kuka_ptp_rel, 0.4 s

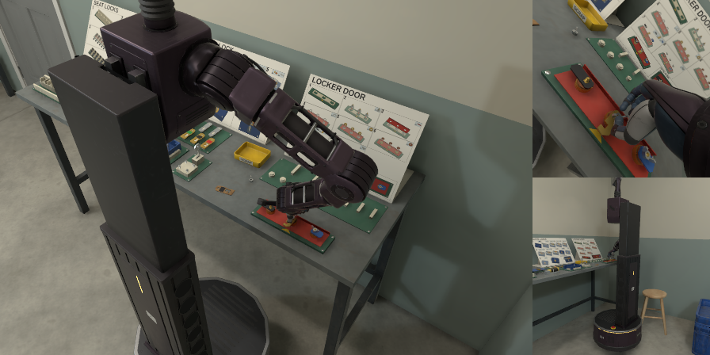R joints 31 59 -109 107 -34 -43 105, 265 -198 842, 0 1 -100, 94 35 1, 4, tips 14 27 90, 15 51 91, 5 36 57, -8 35 51, -18 34 46. Torso joints 870. Base. Camera -435 -694 1803, 55 48 -68, 65 -76 0

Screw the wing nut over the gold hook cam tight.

PTP_REL {A1 14.48, A2 -0.24, A3 -6.92, A4 -8.74, A5 -13.10, A6 41.79, A7 -19.74}
GRIP(5.5)
SET_thumb({thumb_x 0.4, thumb_y -1.0, thumb_z 0.5})
SET_index({index_x 0.0, index_y 1.2, index_z 0.5})
SET_middle({middle_x 0.0, middle_y 0.0, middle_z 2.0})
SET_ring({ring_x 0.0, ring_y -0.6, ring_z 1.8})
SET_little({little_x -0.2, little_y -1.0, little_z 2.2})
